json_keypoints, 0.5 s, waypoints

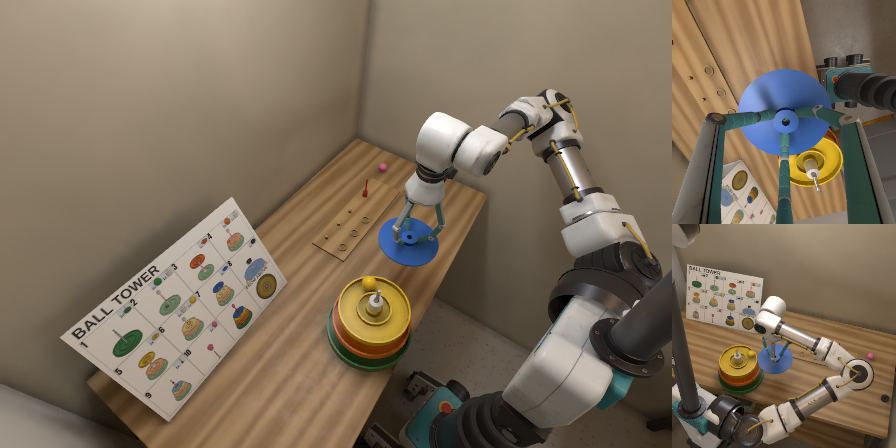R 431 -63 208, 0 0 -100, -81 59 0, 33, tips 0 -20 198, 21 13 199, -20 13 199. Base. Camera 191 453 862, 45 -47 -76, -68 -73 5
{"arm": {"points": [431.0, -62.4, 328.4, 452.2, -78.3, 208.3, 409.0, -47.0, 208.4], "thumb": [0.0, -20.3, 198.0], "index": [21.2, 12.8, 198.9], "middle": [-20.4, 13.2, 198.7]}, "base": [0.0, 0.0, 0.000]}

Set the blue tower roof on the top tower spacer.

{"arm": {"points": [382.1, 89.9, 384.1, 396.6, 79.5, 263.8, 365.3, 102.2, 264.3], "thumb": [0.0, -3.3, 193.0], "index": [-7.8, -2.2, 187.9], "middle": [8.2, -0.5, 187.7]}, "base": [-0.1, -0.2, 0.000]}
